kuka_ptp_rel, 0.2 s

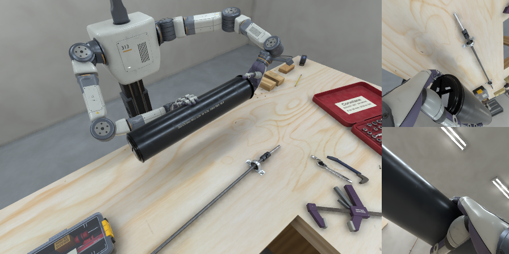R joints 49 17 -86 99 -77 -88 94, 578 7 274, 100 -7 1, -1 1 100, 96, tips 16 -13 122, 22 111 120, 5 110 124, -12 110 121, -27 107 100. L joints 98 58 -105 73 145 -76 95, 595 260 284, 0 -100 -8, 1 -8 100, 96, tips 17 12 122, 21 -114 119, 4 -112 123, -13 -111 120, -28 -105 102. Torso joints 811. Base. Camera 1048 -344 801, -58 39 -71, 61 79 -6

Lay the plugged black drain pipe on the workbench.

R: GRIP(93.9)
R: SET_little({little_x -1.2, little_y -1.5, little_z 0.3})
L: PTP_REL {A1 0.01, A2 -0.08, A3 0.10, A4 0.50, A5 -0.12, A6 0.42, A7 0.42}
L: SET_thumb({thumb_x -0.4, thumb_y 3.9, thumb_z -1.2})
L: SET_index({index_x 0.2, index_y -5.0, index_z -2.9})
L: SET_middle({middle_x -0.1, middle_y -4.9, middle_z -2.7})
L: SET_ring({ring_x -0.2, ring_y -4.4, ring_z -2.5})
L: SET_little({little_x 0.0, little_y -5.6, little_z -3.7})
